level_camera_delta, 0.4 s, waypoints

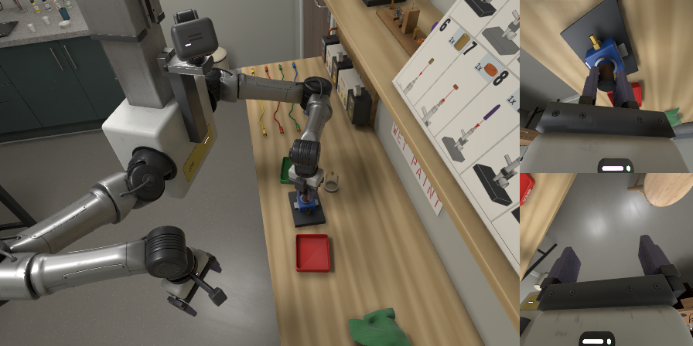R -200 738 343, 15 99 4, -47 11 -88, 94. L 66 884 716, 0 100 -1, 85 -1 -53, 26. Base. Camera 978, -7 74 67, 100 9 0

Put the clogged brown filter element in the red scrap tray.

R500500500 L504479450481505484474
